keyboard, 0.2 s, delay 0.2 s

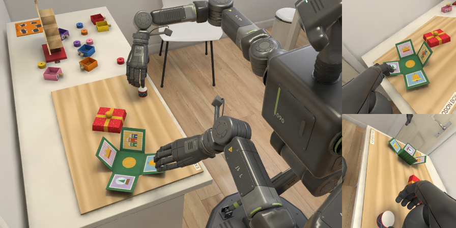R -101 777 1012, 0 100 0, -14 0 -99, 50, tips 15 15 124, 21 79 125, 4 80 125, -12 80 122, -28 82 110. L 48 737 592, 2 95 31, 100 -3 3, 96, tips 15 32 111, 21 -125 112, 4 -125 113, -12 -126 109, -29 -121 88. Base. Camera 1664, 1 69 72, 100 -1 0

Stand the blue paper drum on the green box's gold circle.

R> f15 s1 z2 L> thumb 0 -1 1 index 0 4 1 middle 0 2 1
